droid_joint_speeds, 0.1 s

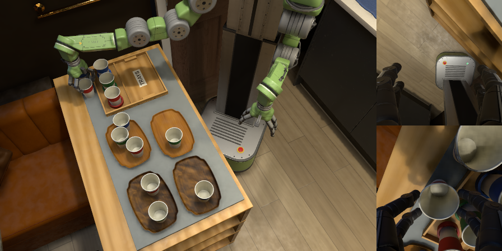R joints 51 40 37 20 140 119 -86, 447 -657 882, 0 0 -100, -99 11 0, 64, tips 18 -40 147, 18 40 147, -18 39 146, -18 -40 147. L joints -1 -59 86 89 113 156 -156, 337 193 896, 0 0 -100, 0 -100 0, 126, tips 18 74 147, 18 -74 147, -18 -74 147, -18 74 147. Torso joints 681. Base. Camera 1089 238 2048, -46 -24 -85, -42 91 -2

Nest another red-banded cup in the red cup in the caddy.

[0.00, -0.01, 0.22, -0.06, -0.13, 0.23, -0.13, 0.61, 0.000, 0.000, 0.000, 0.000, 0.000, 0.000, 0.000, 0.000, 0.000, 0.000, 0.000, 0.000, 0.00, 0.00, 0.00, 0.01, 0.00, 0.00, 0.00, 0.00, 0.000, 0.000, 0.000, 0.000, 0.000, 0.000, 0.000, 0.000, 0.000, 0.000, 0.000, 0.000, 0.000, 0.000, 0.000, 0.00]
